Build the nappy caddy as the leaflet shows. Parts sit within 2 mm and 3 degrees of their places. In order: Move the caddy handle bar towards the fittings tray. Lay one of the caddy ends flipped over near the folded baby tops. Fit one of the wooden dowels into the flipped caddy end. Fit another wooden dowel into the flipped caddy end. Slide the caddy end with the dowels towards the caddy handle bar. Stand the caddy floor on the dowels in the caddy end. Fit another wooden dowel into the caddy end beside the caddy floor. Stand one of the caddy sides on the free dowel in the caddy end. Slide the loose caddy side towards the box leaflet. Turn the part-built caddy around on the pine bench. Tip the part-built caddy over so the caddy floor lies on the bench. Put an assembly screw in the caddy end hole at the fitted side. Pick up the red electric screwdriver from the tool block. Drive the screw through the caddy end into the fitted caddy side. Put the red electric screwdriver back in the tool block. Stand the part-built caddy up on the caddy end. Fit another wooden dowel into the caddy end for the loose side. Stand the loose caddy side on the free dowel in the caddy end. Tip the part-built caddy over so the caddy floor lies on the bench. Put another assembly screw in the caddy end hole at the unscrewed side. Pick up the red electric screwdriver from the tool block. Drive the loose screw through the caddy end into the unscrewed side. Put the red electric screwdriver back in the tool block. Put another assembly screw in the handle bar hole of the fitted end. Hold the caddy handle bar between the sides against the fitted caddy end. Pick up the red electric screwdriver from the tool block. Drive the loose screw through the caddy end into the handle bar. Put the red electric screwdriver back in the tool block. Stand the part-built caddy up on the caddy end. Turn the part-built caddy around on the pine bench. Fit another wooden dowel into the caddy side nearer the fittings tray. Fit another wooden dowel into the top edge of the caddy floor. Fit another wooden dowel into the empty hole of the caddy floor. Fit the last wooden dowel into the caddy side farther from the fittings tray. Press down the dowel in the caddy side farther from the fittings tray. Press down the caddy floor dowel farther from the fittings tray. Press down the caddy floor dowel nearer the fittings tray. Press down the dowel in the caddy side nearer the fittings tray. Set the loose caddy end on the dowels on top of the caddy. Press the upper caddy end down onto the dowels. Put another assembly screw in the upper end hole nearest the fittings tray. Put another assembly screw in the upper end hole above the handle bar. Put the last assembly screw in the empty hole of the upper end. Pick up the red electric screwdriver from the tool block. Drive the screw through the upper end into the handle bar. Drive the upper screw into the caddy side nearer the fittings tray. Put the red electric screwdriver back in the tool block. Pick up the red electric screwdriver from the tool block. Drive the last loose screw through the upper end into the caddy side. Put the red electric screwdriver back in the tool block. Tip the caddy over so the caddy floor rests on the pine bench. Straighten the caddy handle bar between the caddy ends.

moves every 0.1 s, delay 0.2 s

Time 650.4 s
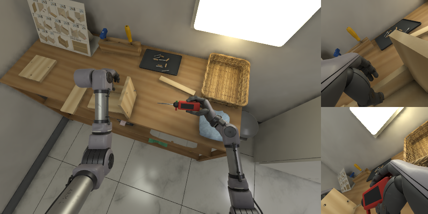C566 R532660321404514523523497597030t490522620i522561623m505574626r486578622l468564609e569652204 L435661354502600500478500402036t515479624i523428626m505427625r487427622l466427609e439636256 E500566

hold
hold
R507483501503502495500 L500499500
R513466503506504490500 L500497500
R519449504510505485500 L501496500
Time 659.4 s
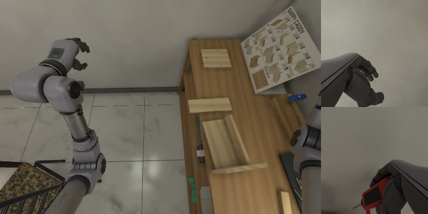C566 R671591313524597509593480470030t490522620i522561623m505573626r487577622l468564609e604600261 L427598342499580560488559420036t515479624i523428626m505427625r487427622l466427609e431640249 E500566

R508551495496517511500 L496488494509499500500
R504549495496514509500 L496490495507499500500
R502545497497510507500 L498492495506499500500
R501538498498506504500 L498494496505499500500
R500528499 L499496497504499500500
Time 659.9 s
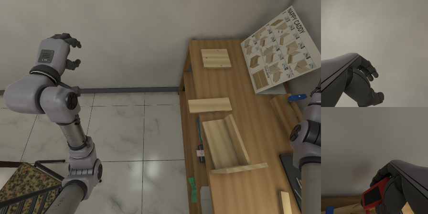C566 R674617310506600498584494446030t491522620i522561623m505573626r487577622l468564609e602597263 L424592339498570571489570430036t515479624i523428626m505427625r487427622l466427609e428642245 E500566

R500514500 L499498498
R500504500500500500500 L500499500501500500500
hold
hold
R501499500
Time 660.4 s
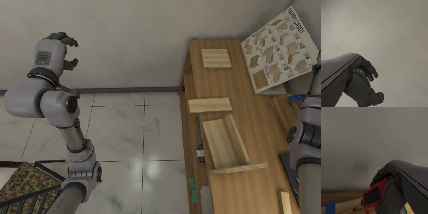C566 R674625309505600498583495444030t491522620i522561623m505573626r487577622l468564609e602600262 L424590338497568574490573433036t515479624i523428626m505427625r487427622l466427609e427643243 E500566

Rt520545485m501483494r502493499
R501500500
R501502500499500501500r502493499
R501504500498499502500r502493499
R501504500498499502500m501482494r502493499
R501504499498499502500m501482494r502493499
R501504499r502493499
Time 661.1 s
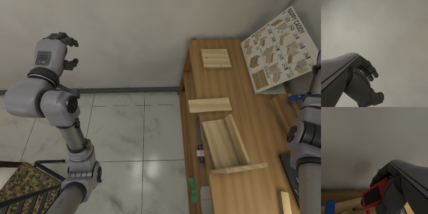C566 R675627309503600496583495445030t491522620i522561623m505573626r487577622l468564609e602599263 L424590338497568574490573433036t515479624i523428626m505427625r487427622l466427609e427643243 E500566

R500503500r502493499
R500503500r502493499
R500504500r502493499
R501504500r502493499
R501505500r502493499
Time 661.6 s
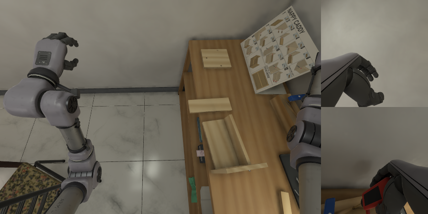C566 R675629309502600495584496445030t491522620i522561623m505573626r487577622l468564609e602599263 L424590338497568574490573433036t515479624i523428626m505427625r487427622l466427609e427643243 E500566

R500499500m501482494r502493499
Rm501482494r502493499
Rm501482494r502493499
Rm501482494r502493499
Rm501482494r502493499
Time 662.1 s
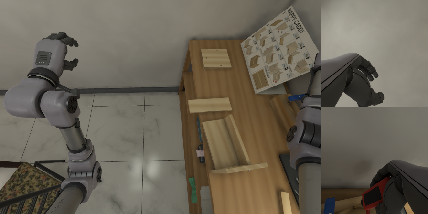C566 R675629309502600495584496445030t490522620i522561623m505573626r487577622l468564609e602599263 L424590338497568574490573433036t515479624i523428626m505427625r487427622l466427609e427643243 E500566

Rm501482494r502493499
R500498500m501482494r502493499
R500493500m501482494r502493499
R500488500m501482494r502493499
R501486500m501482494r502493499
R500488500m501482494r502493499
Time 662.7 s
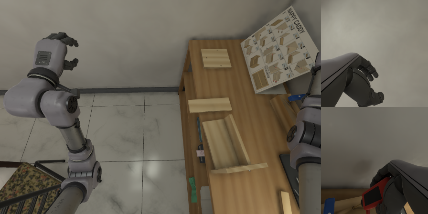C566 R675627309502600495583496445030t490522620i522561623m505573626r487577622l468564609e602598263 L424590338497568574490573433036t515479624i523428626m505427625r487427622l466427609e427643243 E500566

R500493500m501482494r502493499
Rm501482494r502493499
Rm501482494r502493499
Rm501482494r502493499
Rm501482494r502493499
R500501501m501482494r502493499
R500504501m501482494r502493499
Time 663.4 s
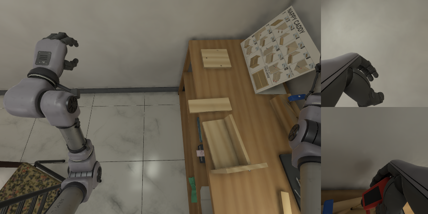C566 R675625309502600495583496445030t490522620i522561623m505573626r487577622l468564609e602597263 L424590338497568574490573433036t515479624i523428626m505427625r487427622l466427609e427643243 E500566

R500505501m501482494r502493499
R500505500499501500500m501482494r502493499
R500505500m501482494r502493499
R500504500m501482494r502493499
R500502500m501482494r502493499
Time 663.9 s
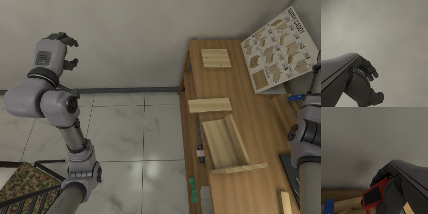C566 R675628309502600494583495444030t490522620i522561623m505573626r487577622l468564609e601598264 L424590338497568574490573433036t515479624i523428626m505427625r487427622l466427609e427643243 E500566

R501502500m501482494r502493499
R501503501m501482494r502493499
R500505501m501482494r502493499
R500505500m501482494r502493499
R500505499m501482494r502493499
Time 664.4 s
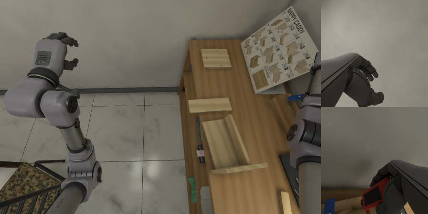C566 R675630309502600494583495444030t490522620i522561623m505573626r487577622l468564609e601598264 L424590338497568574490573433036t515479624i523428626m505427625r487427622l466427609e427643243 E500566

R500499499m501482494r502493499
Rm501482494r502492499
R499499500m501482494r502492499
Rm501482494r502492499
Rm501482494r502492499
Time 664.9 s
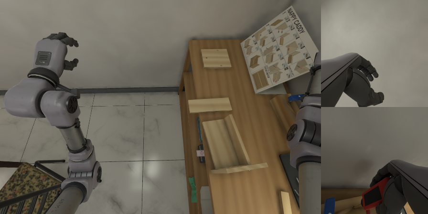C566 R675629309502600494583495444030t490522620i522561623m505573626r487577622l468564609e601598264 L424590338497568574490573433036t515479624i523428626m505427625r487427622l466427609e427643243 E500566

Rm501482494r502492499
R500496500m501482494r502492499
R500491500
R501487499
R501487500
R501490500
hold
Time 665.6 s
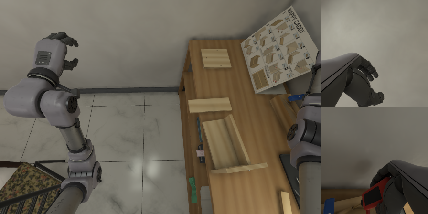C566 R675626309502600494583495444030t490522620i522561623m505573626r487577622l468564609e602597264 L424590338497568574490573433036t515479624i523428626m505427625r487427622l466427609e427643243 E500566

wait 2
R500499500
hold
R500501500
R500504500
R500505500500499499500
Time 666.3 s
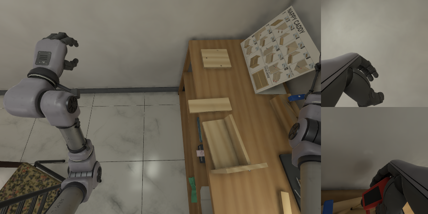C566 R675625309502600494583495444030t490522620i522561623m505573626r487577622l468564609e602597264 L424590338497568574490573433036t515479624i523428626m505427625r487427622l466427609e427643243 E500566

R500505501
R500505501
R500504501499500500500
R500503500
R500502500
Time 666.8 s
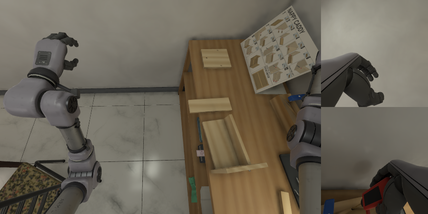C566 R675628309503600494583494445030t490522620i522561623m505573626r487577622l468564609e601599264 L424590338497568574490573433036t515479624i523428626m505427625r487427622l466427609e427643243 E500566

R501503500
R501505500
R500505500
R500504500
R500499500
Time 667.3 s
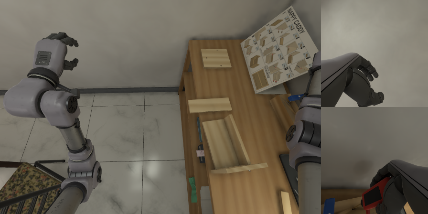C566 R675630309503600494583494445030t490522620i522561623m505573626r487577622l468564609e601599263 L424590338497568574490573433036t515479624i523428626m505427625r487427622l466427609e427643243 E500566

hold
hold
hold
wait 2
R500493500
R500487500
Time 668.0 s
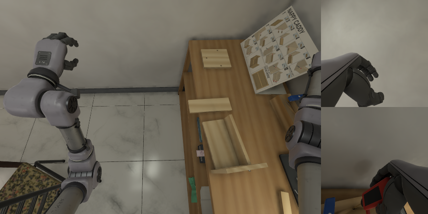C566 R675630309503600494583494445030t490522620i522561623m505573626r487577622l468564609e601599263 L424590338497568574490573433036t515479624i523428626m505427625r487427622l466427609e427643243 E500566

R500483501
R501486501
R500491500
hold
hold
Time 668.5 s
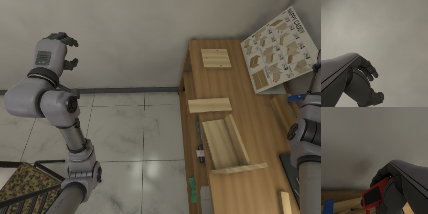C566 R675625309503600494583494445030t490522620i522561623m505573626r487577622l468564609e601597264 L424590338497568574490573433036t515479624i523428626m505427625r487427622l466427609e427643243 E500566

hold
hold
R501501500
R501503500
R502505499
R502505500
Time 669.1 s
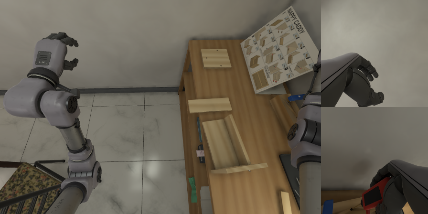C566 R675626309503600494583494445030t490522620i522561623m505573626r487577622l468564609e601598264 L424590338497568574490573433036t515479624i523428626m505427625r487427622l466427609e427643243 E500566

R502505500
R501503500
R500503500
R500503500
R500504500
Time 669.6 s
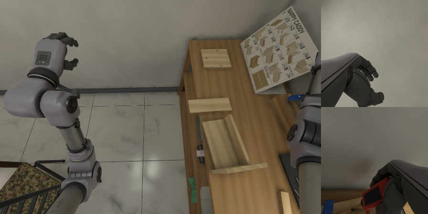C566 R675628308503600494583494445030t490522620i522561623m505573626r487577622l468564609e601598263 L424590338497568574490573433036t515479624i523428626m505427625r487427622l466427609e427643243 E500566

R500505500
R500505500
R500505500
R500499500
hold
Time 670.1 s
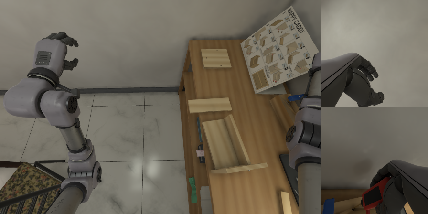C566 R675631309503600494583494445030t490522620i522561623m505573626r487577622l468564609e601599263 L424590339497568574490573433036t515479624i523428626m505427625r487427622l466427609e427643243 E500566

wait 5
R500500500
R500501500
R500502500
hold
R500503500
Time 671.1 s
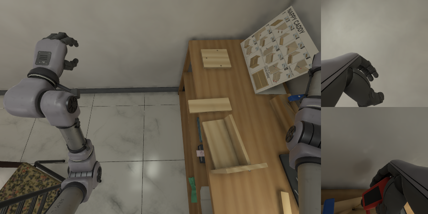C566 R675631308503600494583494445030t490522620i522561623m505573626r487577622l468564609e601599263 L424590339497568574490573433036t515479624i523428626m505427625r487427622l466427609e427643243 E500566

hold
R499501500
hold
R498501499
R500500500t522544486m501482494r502492498
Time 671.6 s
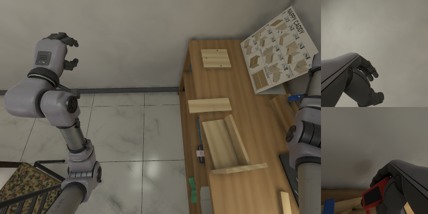C566 R675631309503600494583494445030t490522620i522561623m505573626r487577622l468564609e601599263 L424590338497568574490573433036t515479624i523428626m505427625r487427622l466427609e427643243 E500566

R501499500
R502500500
R501499499
R501499498t521545485m501482494r502493499
R500500498
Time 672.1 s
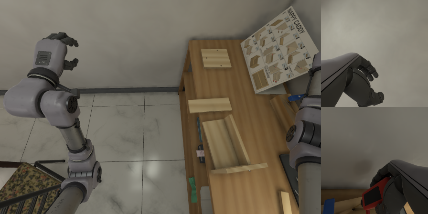C566 R675630308503600494583494445030t491521620i522561623m505573626r487577622l468564609e601599263 L424590338497568574490573433036t515479624i523428626m505427625r487427622l466427609e427643243 E500566

R500501500
R501502501500500500500
hold
R499502499
R498501499
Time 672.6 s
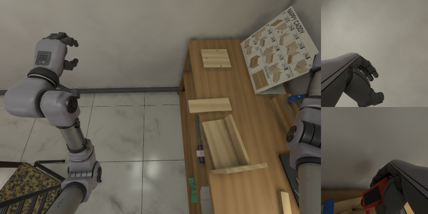C566 R676631308502600494583495445030t491522620i522561623m505573626r487577622l468564609e601599263 L424590339497568574490573433036t515479624i523428626m505427625r487427622l466427609e427643243 E500566

R497500499
hold
R499499501
R501499502
R501499501
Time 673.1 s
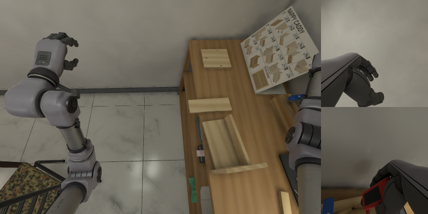C566 R675631308503600494583494445030t491522620i522561623m505573626r487577622l468564609e601600263 L424590338497568574490573433036t515479624i523428626m505427625r487427622l466427609e427643244 E500566

R500501500
R500502499
R500503500
R501503500
R500503500
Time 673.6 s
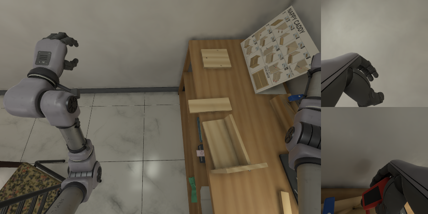C566 R675632308503600494583494445030t491522620i522561623m505573626r487577622l468564609e601600263 L424590338497568574490573433036t515479624i523428626m505427625r487427622l466427609e427643244 E500566

R500503500
R500503501500500499500
R500503501
R500503500
R501503500
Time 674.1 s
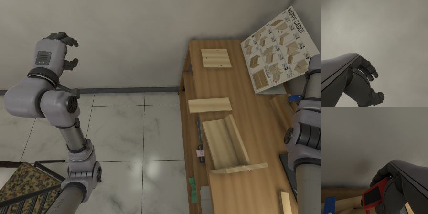C566 R675634308503600494583494445030t491522620i522561623m505573626r487577622l468564609e601601262 L424590338497568574490573433036t515479624i523428626m505427625r487427622l466427609e427643243 E500566

R501503500
R501503501
R500503500
R500502500
R500503500500500501500
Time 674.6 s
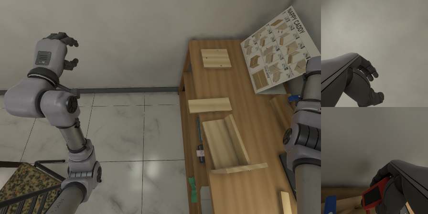C566 R675636308504600494583494445030t491522620i522561623m505573626r487577622l468564609e601602262 L424590338497568574490573433036t515479624i523428626m505427625r487427622l466427609e427643243 E500566

R500504500
R500504500499500501500
R499504499499500502500
R499504500498500502500
R500503499498500502500
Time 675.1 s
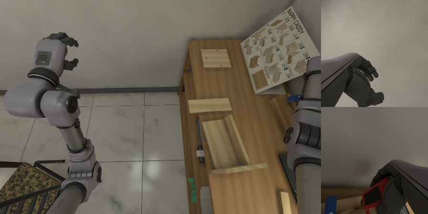C566 R675636309502600493583495445030t491522620i522561623m505573626r487577622l468564609e601600263 L424590339497568574490573433036t515479624i523428626m505427625r487427622l466427609e427643243 E500566

R500499501
R500499501
R500502500t519545485m501482494r502493499
R500503500500500499500
R499503500500500498500
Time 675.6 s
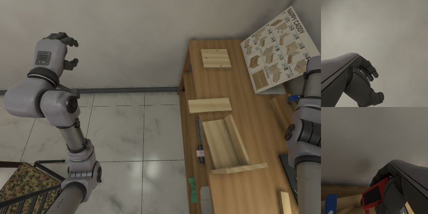C566 R675638308500600492584495445031t491521620i522561623m505573626r487577622l468564609e600599264 L424590338497568574490573433036t515479624i523428626m505427625r487427622l466427609e427643244 E500566

R499503500500500498500
R500503500500500498500
R501503500
R500503500500500499500
R500503499
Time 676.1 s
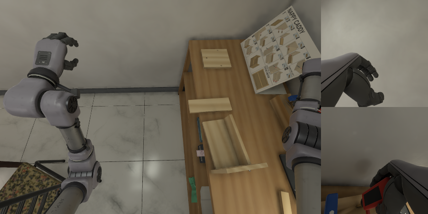C566 R675640309503600492583493445030t490522620i522561623m505573626r487577622l468564609e600602263 L424590338497568574490573433036t515479624i523428626m505427625r487427622l466427609e427643243 E500566

R500503499501500500500
R501502500
R501502500
R501503500
R500503500
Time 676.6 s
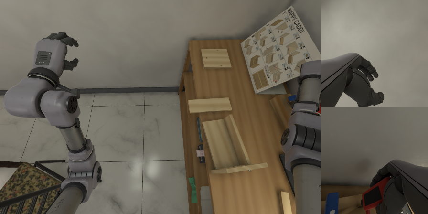C566 R675642308503600493583493445030t490522620i522561623m505573626r487577622l468564609e600603262 L424590338497568574490573433036t515479624i523428626m505427625r487427622l466427609e427643243 E500566

R500503500501500500500
R501503501
R501503500500500501500
R500502501
R500502500
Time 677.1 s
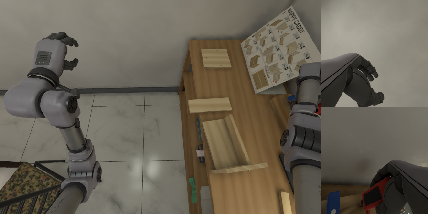C566 R675644308503600494583494445030t490522620i522561623m505573626r487577622l468564609e600603262 L424590338497568574490573433036t515479624i523428626m505427625r487427622l466427609e427643244 E500566

R500503500
R501504500
R501503500
R500503500
R499504500
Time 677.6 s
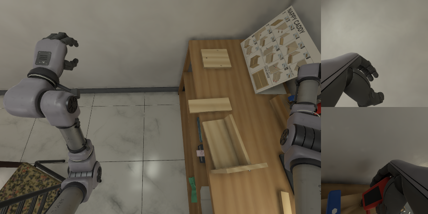C566 R675646308502600494583495445030t490522620i522561623m505573626r487577622l468564609e600603262 L424590339497568574490573433036t515479624i523428626m505427625r487427622l466427609e427643243 E500566

R499505500
R499504500499500501500
R499504499499500502500
R499503500498500502500
R499503499498500502500
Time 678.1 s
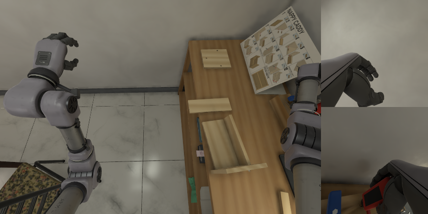C566 R675646309501600493583495445030t489522619i522561623m505573626r487577622l468564609e599602263 L424590339497568574490573433036t515479624i523428626m505427625r487427622l466427609e427643243 E500566

R499500500500500500500
hold
R500500499
hold
hold
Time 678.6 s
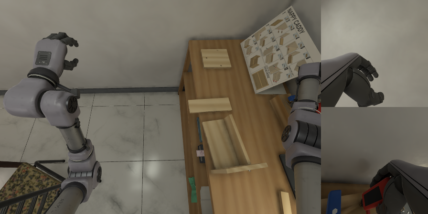C566 R675646308501600492583495445030t490522619i522561623m505573626r487577622l468564609e599601264 L424590338497568574490573433036t515479624i523428626m505427625r487427622l466427609e427643244 E500566

hold
Rt519539490i499481492m501484495r501493499
Rt508517498i499492497m500493498r501497500
Rt500499500i500501500m500500501r500501500
Rm500501500l500501500
Ri500501500m500501500r500501500
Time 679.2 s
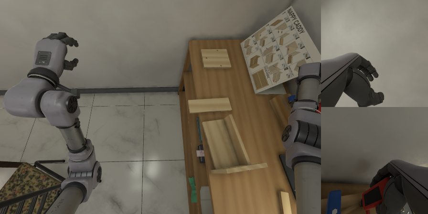C566 R675646308501600492583495445031t490521620i522561623m505573626r487577622l468564609e599600264 L424590338497568574490573433036t515479624i523428626m505427625r487427622l466427609e427643243 E500566

R500501500t500501500m500501500r500501500l500502500
Rt504499500i500503500m500502499r500502500l499504500
Rt509494502i501508501m500506499r499506500l498508500
Rt520492504i501516502m500509499r499510499l498512500
Rt519491504i502517502m500510500r499511499l497512500
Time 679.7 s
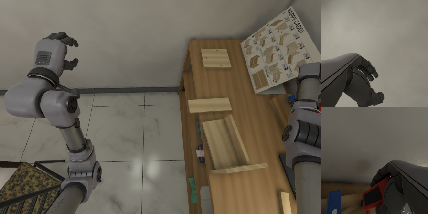C566 R675646308501600492583495445039t492518620i522566624m505577626r486581622l467569610e599600264 L424590338497568574490573433036t515479624i523428626m505427625r487427622l466427609e427643243 E500566

Rt516493503i501515501m500509500r499510500l498510500
Rt509492501i501511500m500509499r499509500l498509500
Rt504495501m500505500
Rt502498500m500502500r500502500
Rm500498500r500499500
